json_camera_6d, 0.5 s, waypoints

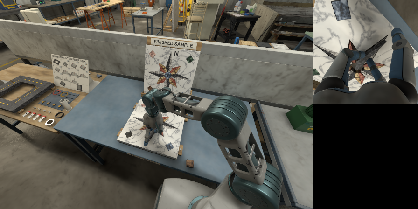R -20 152 720, 0 68 73, -91 -31 28, 11, tips 0 -15 157, 97 0 156, 0 16 157, -98 0 156. Base. Camera 693, 0 -68 -73
{"arm": {"position": [-0.020, 0.152, 0.720], "rotation": [-0.415, 0.664, -0.622, -0.910, -0.305, 0.281], "gripper": 0.011, "thumb": [0.000, -0.015, 0.157], "index": [0.097, 0.000, 0.156], "middle": [0.000, 0.016, 0.157], "ring": [-0.098, 0.000, 0.156]}, "base": [0.000, 0.000, 0.000]}

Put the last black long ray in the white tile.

{"arm": {"position": [-0.022, 0.160, 0.726], "rotation": [-0.415, 0.664, -0.622, -0.910, -0.305, 0.281], "gripper": 0.000, "thumb": [0.000, -0.005, 0.152], "index": [0.098, 0.000, 0.156], "middle": [0.000, 0.001, 0.149], "ring": [-0.098, 0.000, 0.155]}, "base": [0.000, 0.000, 0.000]}
